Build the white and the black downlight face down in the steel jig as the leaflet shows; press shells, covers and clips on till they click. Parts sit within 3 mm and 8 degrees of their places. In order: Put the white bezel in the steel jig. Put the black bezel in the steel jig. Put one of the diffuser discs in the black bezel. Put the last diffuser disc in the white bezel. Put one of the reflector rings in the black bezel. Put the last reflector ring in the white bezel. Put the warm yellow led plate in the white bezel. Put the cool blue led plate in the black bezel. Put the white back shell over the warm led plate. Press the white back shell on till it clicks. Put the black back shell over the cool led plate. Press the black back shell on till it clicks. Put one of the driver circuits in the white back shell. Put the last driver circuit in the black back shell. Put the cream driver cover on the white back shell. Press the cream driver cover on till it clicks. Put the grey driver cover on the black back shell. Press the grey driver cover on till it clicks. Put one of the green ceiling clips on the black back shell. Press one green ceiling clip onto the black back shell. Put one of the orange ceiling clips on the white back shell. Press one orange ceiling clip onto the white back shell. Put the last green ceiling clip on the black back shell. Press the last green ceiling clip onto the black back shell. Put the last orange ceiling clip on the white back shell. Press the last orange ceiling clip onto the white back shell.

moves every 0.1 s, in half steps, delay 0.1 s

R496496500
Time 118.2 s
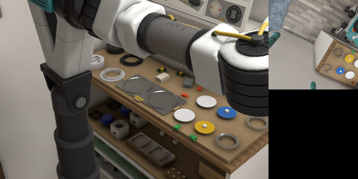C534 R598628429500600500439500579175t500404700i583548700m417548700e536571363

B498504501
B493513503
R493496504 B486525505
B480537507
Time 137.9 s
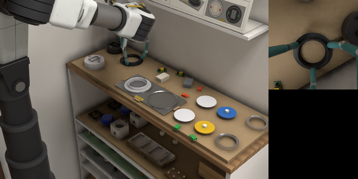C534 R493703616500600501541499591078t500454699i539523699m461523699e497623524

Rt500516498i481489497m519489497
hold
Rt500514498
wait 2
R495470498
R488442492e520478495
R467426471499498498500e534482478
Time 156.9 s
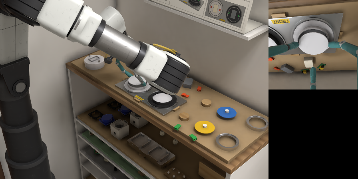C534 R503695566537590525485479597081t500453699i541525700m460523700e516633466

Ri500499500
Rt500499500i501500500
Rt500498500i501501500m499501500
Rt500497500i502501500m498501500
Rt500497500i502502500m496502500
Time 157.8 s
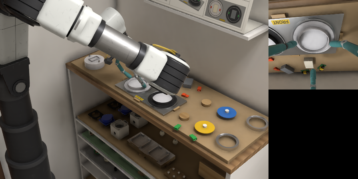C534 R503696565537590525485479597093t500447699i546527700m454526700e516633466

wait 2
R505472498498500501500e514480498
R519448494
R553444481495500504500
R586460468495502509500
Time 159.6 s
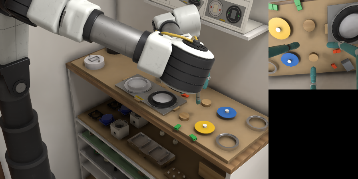C534 R549687519516598510492491599079t500454700i540523700m461523700e521604424

R554496381491502513500m499500500
R554496381493502514500
R554496381492502512500
R554498381491502513500
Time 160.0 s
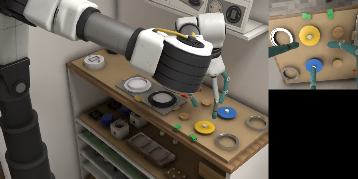C534 R558687498508600505493495600080t500453700i541523700m460523700e517596413

R548516391492500512500
R541534407493500510500
R527548438494500507500
R514550467
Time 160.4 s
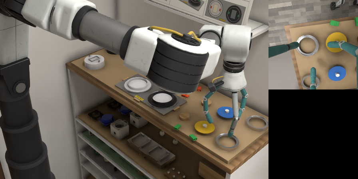C534 R567691479501600501494499600080t500453700i541523700m460523700e514592407

R502534490
hold
hold
hold
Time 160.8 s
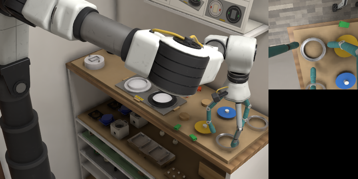C534 R568697477500600500494500600080t500453700i541523700m460523700e514594408

hold
R497510499
R496520500e502502504
R496526500e502504505
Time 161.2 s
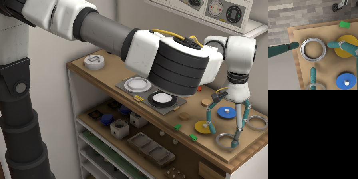C534 R568698477500600500494500600080t500453700i541523700m460523700e514594408

R498522501
R498516501
R496510502
hold
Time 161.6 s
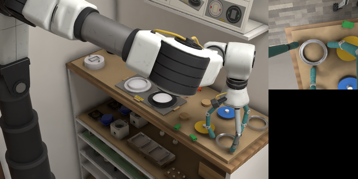C534 R568702477500600500494500600080t500453700i541523700m460523700e514595410

hold
hold
Rt500506500i495498500m505497500
Rt500511500i490495500m509495500
Rt500505499i494497499m506497499
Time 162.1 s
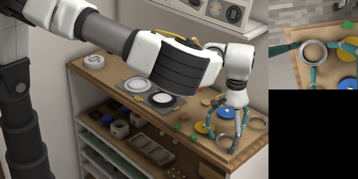C534 R568703477500600500494500600074t500457700i538522700m462522700e515595410

Rt500501500i499500500m501500500
Rt500505499i494497499m506497499
Rt500509499i490494499m510494499
Ri490494498
Rt500507499
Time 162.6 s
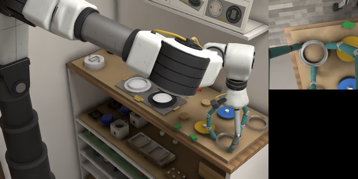C534 R568703477500600500494500600068t500461699i535521700m465521699e515595410

hold
Rm510494498
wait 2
R494466505
R486438513499496498500
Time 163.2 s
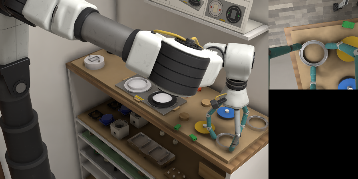C534 R568703477500600500494500600067t500461699i535520699m465520699e515595410

R466428542499486498500
R442440570500474500500
R424464595500464500500
R419482607500460500500
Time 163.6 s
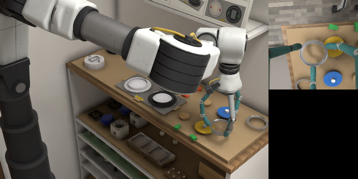C534 R562692485501600500484500599067t500461699i535520699m465520699e514593409

R415494613500458500500e527526549
R412496612500460500500e528528558
R412498612500458500500
R412498612498458501500
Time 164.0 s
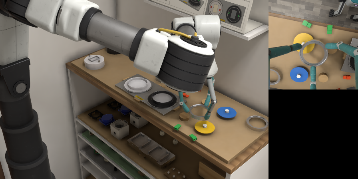C534 R547691504501600499461501592067t500461699i535520699m465520699e519598417

R412498612500458500500
R412498612500458500500
R413498609500460500500
R419500602500462500500
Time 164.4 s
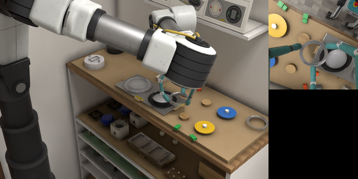C534 R532691523501600499439501579067t500461699i535520699m465520699e523605431

R436510581500470500500
R457518555500480500500
R475516527i490496499
hold
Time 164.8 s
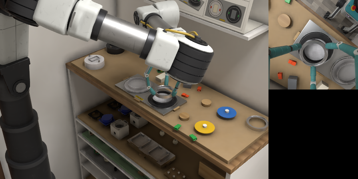C534 R522693536501600499426501567067t500461699i535520699m465520699e525611445

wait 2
R498498501
hold
R498506501
R496516500
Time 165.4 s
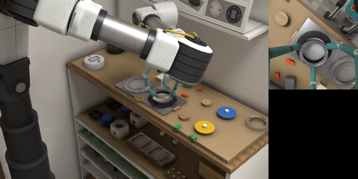C534 R522694537501600499426501567067t500461699i535521700m465520699e525612446

R496522500
R496518500
R498510501500500500500
hold
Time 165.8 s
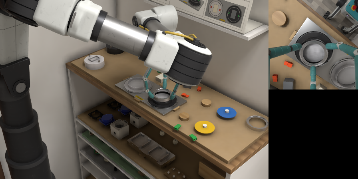C534 R521698537501600499426501567067t500461699i535521700m465520699e525614446

Rt500503499i495497499m505498499
Rt500499500i500500501m500500501
Ri501501500m499500500
Rt500498500i501501500m499501500
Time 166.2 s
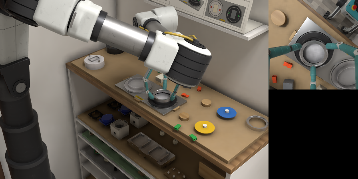C534 R521698537501600499426501567069t500460699i536521700m464521700e524614447

Rt500498500i502501499m498501499
Rt500497500i502501500m498501500
Rt500496500i503501500m497501500
Rm498501500
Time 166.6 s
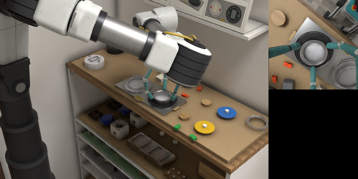C534 R521698537501600499426501567074t500458699i538523700m462522699e524614447

Rt500498500
hold
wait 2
R504470494
R514446483504500500500
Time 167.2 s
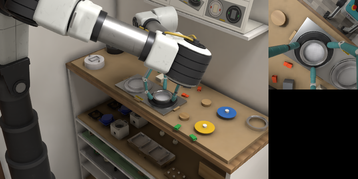C534 R521698537501600499426501567079t500455699i539523700m460523699e524614447

R541444455513498499500e497450420
R565464425521498497500
R586482404526498495500
R595492400529498496500t500497500i503501500m498501500
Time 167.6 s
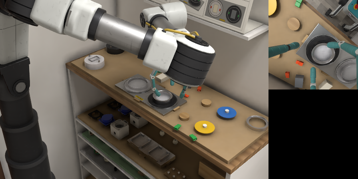C534 R530690529502600507425496566079t500455699i539523700m460523699e524607436

R603496408528498494500t500491500i507504500m493504500
R610498418528498494500i507504500
R616498431528498494500
R622498441526498495500
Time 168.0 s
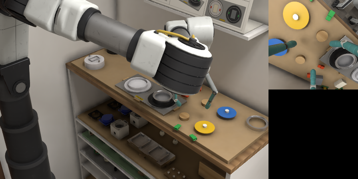C534 R548690514504597524424487564094t500446699i546527700m454526699e517598415

R628496453525498493500
R631498465524498494500
R632498472524498494500
R632498476522498495500
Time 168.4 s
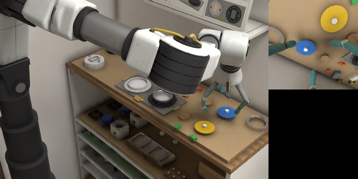C534 R571690508506592538423480560095t500446699i547527700m453527699e514594409

R628498478522498495500
R620502479519498494500e527524549
R589514484515500495500
R555526491
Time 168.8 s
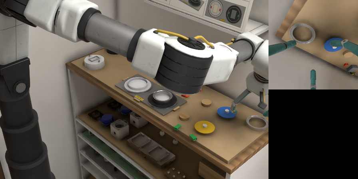C534 R594691505507586550421474556095t500446699i547527700m453527699e517597415

R523524496
R505512498501500497500
hold
hold
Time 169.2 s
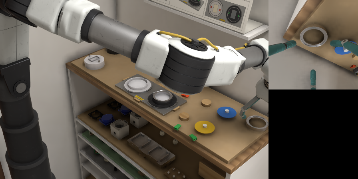C534 R599694504508585552421473555095t500446699i547527700m453527699e519600419

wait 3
R496496502
R495496502
R495494502
hold
